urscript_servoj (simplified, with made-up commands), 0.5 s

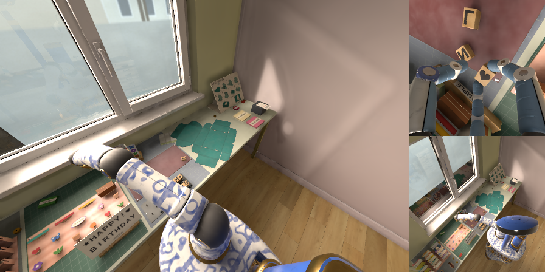R joints -18 65 4 53 -27 77 -48, 627 101 826, -8 -43 -90, 19 88 -43, 36, tips 0 -24 147, 22 15 148, -22 15 148. Torso joints 508. Base. Head -46 44. Camera -3 92 1536, 50 -52 -69, -72 -69 0
servoj([-0.3088, 1.1416, 0.0756, 0.9307, -0.4684, 1.3386, -0.8429])
rq_move(191)
set_thumb([0.000, -0.024, 0.147])
set_index([0.022, 0.015, 0.148])
set_middle([-0.022, 0.015, 0.148])
set_torso([0.508])
set_base([0.000, 0.000, 0.0000])
set_head([-0.8026, 0.7671])

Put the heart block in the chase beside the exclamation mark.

servoj([-0.2287, 1.0743, 0.0338, 1.0570, -0.1494, 1.4505, -0.2053])
rq_move(201)
set_index([0.019, 0.013, 0.146])
set_middle([-0.019, 0.012, 0.146])
set_base([0.000, 0.000, 0.0001])
